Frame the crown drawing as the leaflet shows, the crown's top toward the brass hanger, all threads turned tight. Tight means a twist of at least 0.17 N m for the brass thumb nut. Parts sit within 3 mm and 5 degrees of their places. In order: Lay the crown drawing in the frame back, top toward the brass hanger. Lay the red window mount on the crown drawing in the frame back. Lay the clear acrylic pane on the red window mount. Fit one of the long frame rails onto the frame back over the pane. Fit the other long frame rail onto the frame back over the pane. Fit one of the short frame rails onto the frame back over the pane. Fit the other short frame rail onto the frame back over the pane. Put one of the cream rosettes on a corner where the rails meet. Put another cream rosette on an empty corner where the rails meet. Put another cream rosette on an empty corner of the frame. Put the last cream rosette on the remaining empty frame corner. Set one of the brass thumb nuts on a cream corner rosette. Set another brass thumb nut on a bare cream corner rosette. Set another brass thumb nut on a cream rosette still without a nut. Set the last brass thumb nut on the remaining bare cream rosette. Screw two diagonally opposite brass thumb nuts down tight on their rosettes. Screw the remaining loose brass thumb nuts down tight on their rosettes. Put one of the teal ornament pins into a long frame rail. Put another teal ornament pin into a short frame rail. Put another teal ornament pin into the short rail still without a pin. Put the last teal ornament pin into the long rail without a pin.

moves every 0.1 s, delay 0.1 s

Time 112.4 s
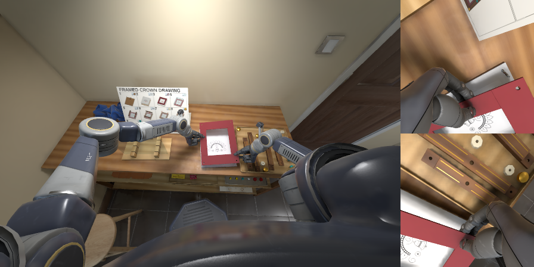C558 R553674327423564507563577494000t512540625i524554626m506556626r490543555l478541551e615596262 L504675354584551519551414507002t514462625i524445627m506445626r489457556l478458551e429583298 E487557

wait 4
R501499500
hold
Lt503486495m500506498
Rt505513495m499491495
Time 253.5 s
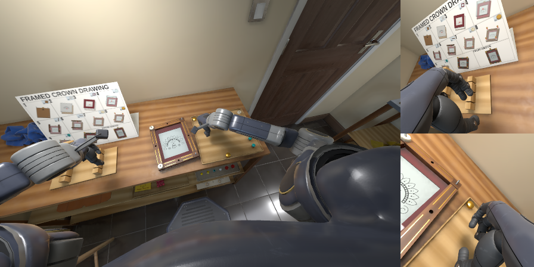C558 R506648350500600500454500589022t517521607i517573608m506543574r490540566l479539559e594599302 L408616295500600500570500428035t515478624i524429625m507428625r490460566l479461560e376550217 E487557

R524499520500518500500e499502498
R524499519500518500500e499500500
R524500520500519500500e497501501
R524500519500518500500e496503501
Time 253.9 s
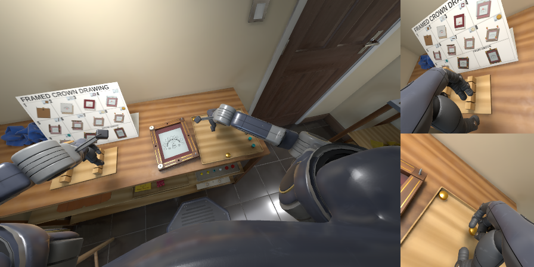C558 R517649360500600500484500599022t517521607i517573608m506543574r490540566l479539559e594601300 L408617295500600500570500428035t515478624i524429625m507428625r490460566l479461560e376550217 E487557

R524500519501518499500e495502503
R524501520501519499500e494501505
R523501520500519500500e493500506
R524501520500518500500e493500506
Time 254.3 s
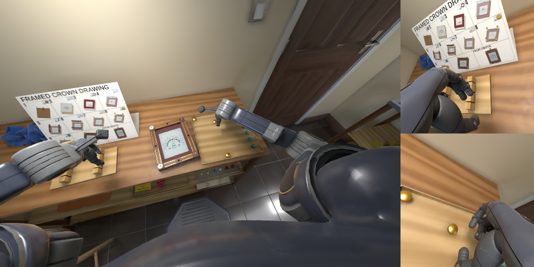C558 R527649369500600500513500599022t517521607i517573608m506543574r490540566l479539559e592602301 L408617295500600500570500428035t515478624i524429625m507428625r490460566l479461560e376550217 E487557

R524501520500518500500e493499507
R524501520501518500500e492498508
R523502519501518500500e491497510
R524503519500519500500
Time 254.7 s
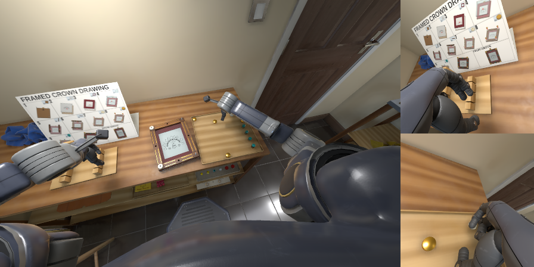C558 R537650379500600500539500592022t517521607i517573608m506543574r490540566l479539559e589601304 L408617295500600500570500428035t515478624i524429625m507428625r490460566l479461560e376550217 E487557

R523502519500518500500
R521502517500516499500
R518502515501514499500
R514503511501511500500
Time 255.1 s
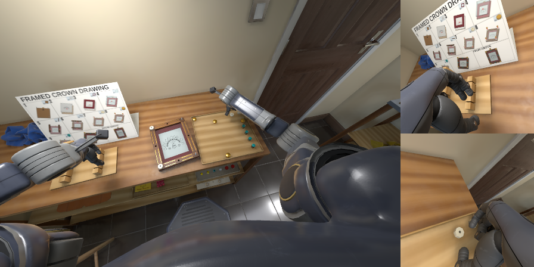C558 R546651386500600500560500580022t517521607i517573608m506543574r490540566l479539559e585600308 L408617295500600500570500428035t515478624i524429625m507428625r490460566l479461560e376550217 E487557

R510504507500508500500
R506506503500504500500
R503508501
R502507500
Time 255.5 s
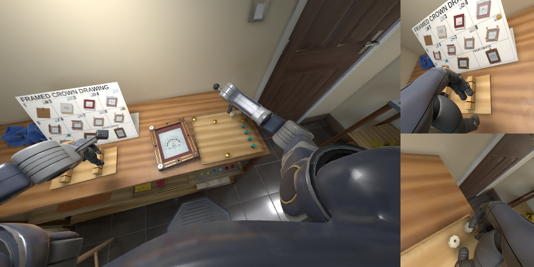C558 R551654391500600500572500570022t517521607i517573608m506543574r490540566l479539559e582599310 L408617295500600500570500428035t515478624i524429625m507428625r490460566l479461560e376550217 E487557

hold
hold
R500500499
hold
R500503499
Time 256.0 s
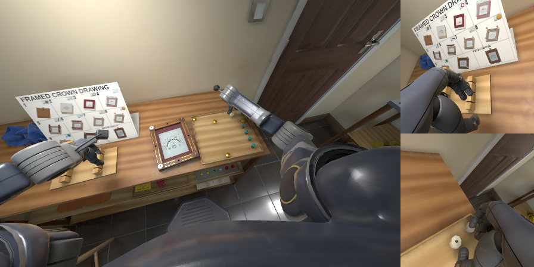C558 R552656391500600500572500570022t517521607i517573608m506543574r490540566l479539559e581600310 L408617295500600500570500428035t515478624i524429625m507428625r490460566l479461560e376550217 E487557

R500509499500501500500
R500515498e496502501
R499517498e497502500
R500516499
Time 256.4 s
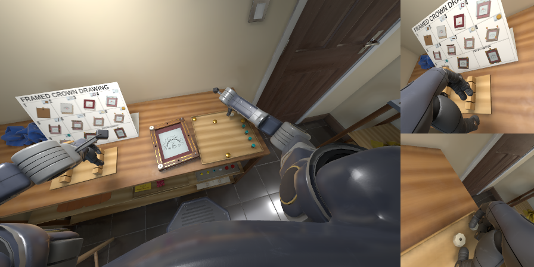C558 R552660391500600500572500569022t517521607i517573608m506543574r490540566l479539559e581601310 L408617295500600500570500428035t515478624i524429625m507428625r490460566l479461560e376550217 E487557

R500515499
R501512499
R500509499
R501505499
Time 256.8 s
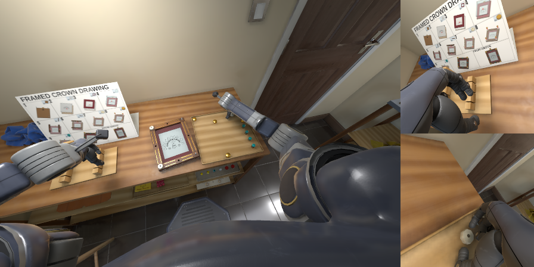C558 R552667391500600500572500569022t517521607i517573608m506543574r490540566l479539559e579602309 L408616295500600500570500428035t515478624i524429625m507428625r490460566l479461560e376550217 E487557

R500502499
hold
hold
Rt500505500i500495501
hold
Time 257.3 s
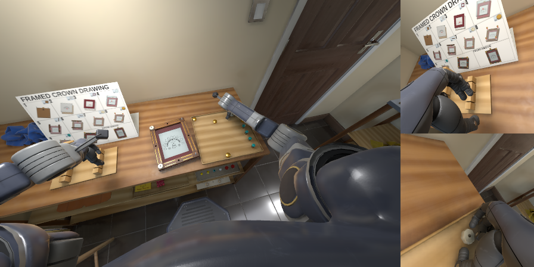C558 R552667391500600500572500569022t517521607i517573607m506543574r490540566l479539559e578603309 L408617296500600500570500428035t515478624i524429625m507428625r490460566l479461560e376550217 E487557

hold
Ri501495500
Ri501495500
Rt501502500
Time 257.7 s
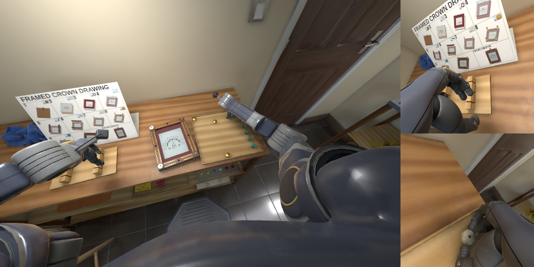C558 R552667391500600500572500569015t517525606i517568607m506543574r490540566l479539559e578603309 L408617296500600500570500428035t515478624i524429625m507428625r490460566l479461560e376550217 E487557

Rt501503500i500496500
Rt501502500i500498500
Rt500501500m500500499
Rt500501499i500498499m500500497r500500497l500501498
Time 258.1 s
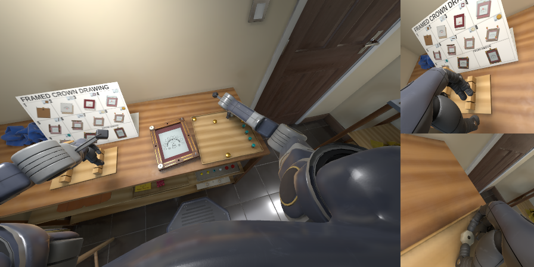C558 R552667391500600500572500569012t517527606i518564607m506543574r490540566l479539559e578603309 L408616296500600500570500428035t515478624i524429625m507428625r490460566l479461560e376550217 E487557

Rt500502499i500496499l501500497
Rm500500497r500500497
Rm500500497r500500497l500500497
hold
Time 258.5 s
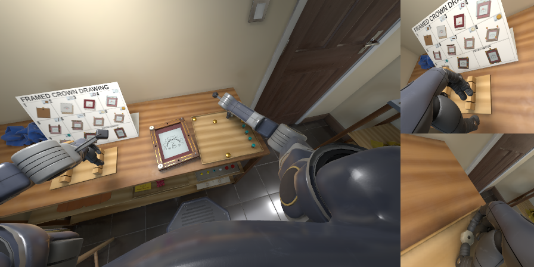C558 R552667391500600500572500569011t517528606i518564607m506543571r490540563l479539557e578603309 L408616295500600500570500428035t515478624i524429625m507428625r490460566l479461560e376550217 E487557

Rm500500497r500501497l500501498
R501496499
R501487499
R495478498
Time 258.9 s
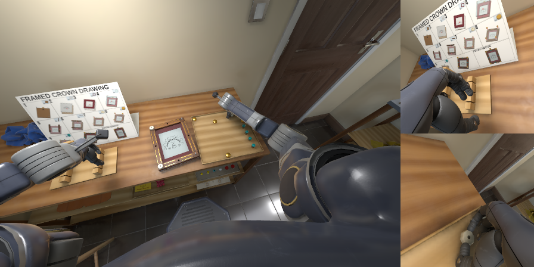C558 R552666391500600500572500569011t517528606i518564608m506543567r490541560l479540554e579603309 L408617295500600500570500428035t515478624i524429625m507428625r490460566l479461560e376550217 E487557

R485473496500499500500
R472472493500497500500m500501499r500501499l500501499e494491510
R462473492500497500500e488490513
R455478491500497500500e481492514
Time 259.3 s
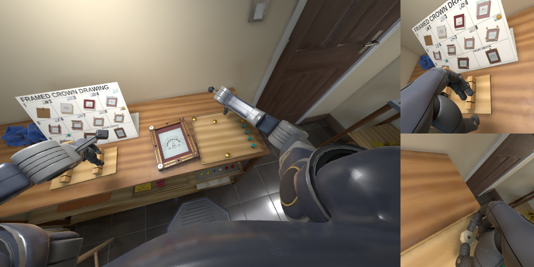C558 R543655389500600500570500571011t517528606i518564608m506544567r490541559l479540554e578600311 L408617295500600500570500428035t515478624i524429625m507428625r490460566l479461560e376550217 E487557

R451485490500496500500e476495514
R450491490500496500500e472496513
R449496490500496500500e468496512
R449499490500496500500e466496510
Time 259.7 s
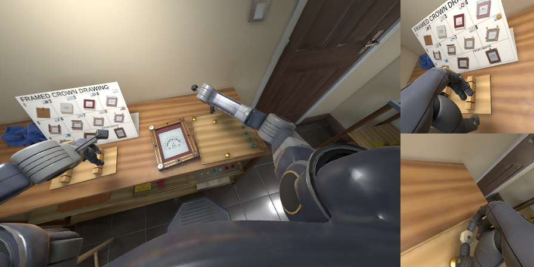C558 R522649385500600500566500575011t517528606i518564608m506544566r490542559l479541553e569598317 L408617295500600500570500428035t515478624i524429625m507428625r490460566l479461560e376550217 E487557

R449499490500496501500e464496508
R449499490500496501500e463494507
R449500490500496500500
R451500490500496500500
